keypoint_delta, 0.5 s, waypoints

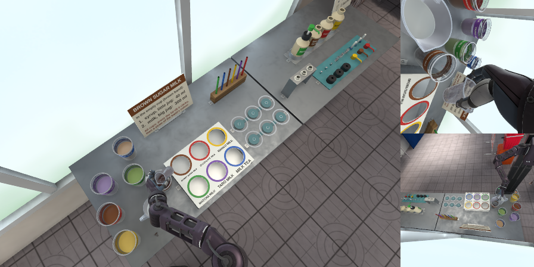R -136 938 185, 40 55 73, -91 33 25, 40, tips 12 17 107, 21 68 106, 2 70 105, -10 80 102, -24 80 90. Base. Camera 1186, 2 93 38, 100 -2 0

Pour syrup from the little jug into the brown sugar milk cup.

R502464429462575447486551443t500515498i499494500m500492499r500500500l500500500
